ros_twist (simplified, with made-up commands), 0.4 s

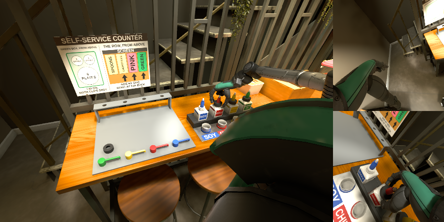R 320 -705 116, -1 0 -100, 100 3 -1, 47, tips 15 16 124, 24 77 126, 7 78 126, -10 41 66, -22 40 59. L 324 375 537, 0 0 -100, -100 0 0, 96, tips 15 12 123, 21 -106 124, 4 -106 125, -13 -107 122, -28 -104 102. Base. Head -45 36. Camera 66 -62 525, 57 -57 -59, -71 -71 1

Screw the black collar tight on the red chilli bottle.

right_twist: {linear: {x: 0.002, y: 0.003, z: 0.002}, angular: {x: 0.02, y: -0.01, z: 0.76}}
right_gripper: {position: 0.033}
right_thumb: {thumb_x: 0.001, thumb_y: 0.001, thumb_z: 0.000}
right_index: {index_x: 0.000, index_y: -0.022, index_z: 0.000}
right_middle: {middle_x: 0.000, middle_y: -0.022, middle_z: 0.000}
right_ring: {ring_x: 0.000, ring_y: 0.000, ring_z: 0.000}
right_little: {little_x: 0.000, little_y: 0.000, little_z: 0.000}
left_twist: {linear: {x: 0.000, y: 0.000, z: 0.000}, angular: {x: 0.00, y: 0.00, z: 0.00}}
left_gripper: {position: 0.096}
left_thumb: {thumb_x: 0.000, thumb_y: 0.000, thumb_z: 0.000}
left_index: {index_x: 0.000, index_y: 0.000, index_z: 0.000}
left_middle: {middle_x: 0.000, middle_y: 0.000, middle_z: 0.000}
left_ring: {ring_x: 0.000, ring_y: 0.000, ring_z: 0.000}
left_little: {little_x: 0.000, little_y: 0.000, little_z: 0.000}
cmd_vel: {linear: {x: 0.000, y: 0.000}, angular: {z: 0.000}}
head: {pan: 0.00, tilt: 0.00}
